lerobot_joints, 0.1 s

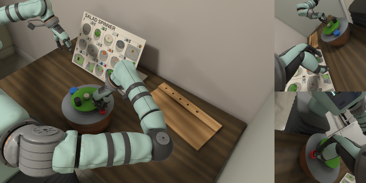R joints 64 56 -51 113 146 -103 -36, 362 -123 162, 0 0 -100, -71 71 0, 0, tips 13 31 104, 14 47 105, 5 36 62. L joints 61 72 -40 106 134 -85 -12, 465 206 225, 0 0 -100, -17 99 0, 24, tips 13 -14 104, 13 -64 105, 6 -36 62. Torso joints 244. Base. Camera -8 -572 878, 54 40 -74, 62 -78 3
{"right_j1.pos": 63.9, "right_j2.pos": 56.1, "right_j3.pos": -50.5, "right_j4.pos": 112.6, "right_j5.pos": 145.8, "right_j6.pos": -102.9, "right_j7.pos": -36.3, "right_grip.pos": 0, "right_thumb_x.pos": 13.3, "right_thumb_y.pos": 31.4, "right_thumb_z.pos": 103.8, "right_index_x.pos": 13.6, "right_index_y.pos": 46.5, "right_index_z.pos": 105.1, "right_middle_x.pos": 5.0, "right_middle_y.pos": 36.4, "right_middle_z.pos": 62.4, "left_j1.pos": 61.1, "left_j2.pos": 71.8, "left_j3.pos": -39.6, "left_j4.pos": 106.0, "left_j5.pos": 134.0, "left_j6.pos": -84.7, "left_j7.pos": -11.7, "left_grip.pos": 29, "left_thumb_x.pos": 12.9, "left_thumb_y.pos": -13.9, "left_thumb_z.pos": 104.5, "left_index_x.pos": 13.0, "left_index_y.pos": -64.3, "left_index_z.pos": 104.9, "left_middle_x.pos": 5.6, "left_middle_y.pos": -36.1, "left_middle_z.pos": 62.4, "t1.pos": 244.0, "forward.pos": 0.0, "left.pos": 0.0, "turn_left.pos": 0.0}

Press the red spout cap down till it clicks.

{"right_j1.pos": 63.9, "right_j2.pos": 56.1, "right_j3.pos": -50.5, "right_j4.pos": 112.6, "right_j5.pos": 145.8, "right_j6.pos": -102.9, "right_j7.pos": -36.3, "right_grip.pos": 0, "right_thumb_x.pos": 13.1, "right_thumb_y.pos": 29.8, "right_thumb_z.pos": 104.3, "right_index_x.pos": 13.2, "right_index_y.pos": 48.0, "right_index_z.pos": 105.6, "right_middle_x.pos": 5.0, "right_middle_y.pos": 36.5, "right_middle_z.pos": 63.0, "left_j1.pos": 61.1, "left_j2.pos": 71.8, "left_j3.pos": -39.7, "left_j4.pos": 106.0, "left_j5.pos": 134.0, "left_j6.pos": -84.7, "left_j7.pos": -11.7, "left_grip.pos": 30, "left_thumb_x.pos": 12.7, "left_thumb_y.pos": -13.1, "left_thumb_z.pos": 104.7, "left_index_x.pos": 13.0, "left_index_y.pos": -64.9, "left_index_z.pos": 104.9, "left_middle_x.pos": 5.6, "left_middle_y.pos": -36.2, "left_middle_z.pos": 62.5, "t1.pos": 244.0, "forward.pos": 0.0, "left.pos": 0.1, "turn_left.pos": 0.0}
